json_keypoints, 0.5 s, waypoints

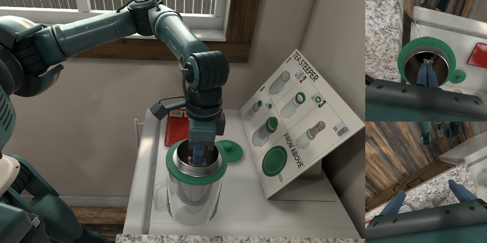R 370 -190 250, 0 0 -100, 0 100 0, 110. L 499 169 182, 0 -1 -100, -25 97 -1, 2. Base. Camera 570 -236 592, -21 77 -61, 96 29 4
{"right": {"points": [370.5, -190.3, 369.8, 370.5, -255.3, 249.8, 370.5, -125.3, 249.8]}, "left": {"points": [499.5, 171.0, 302.0, 496.7, 179.8, 181.8, 502.1, 158.9, 182.1]}, "base": [0.0, 0.0, 0.000]}

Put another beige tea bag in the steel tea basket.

{"right": {"points": [370.4, -190.4, 369.8, 370.4, -255.4, 249.8, 370.4, -125.4, 249.8]}, "left": {"points": [498.9, 171.8, 284.4, 492.8, 192.2, 164.1, 505.1, 148.3, 164.7]}, "base": [-0.2, -0.1, 0.000]}
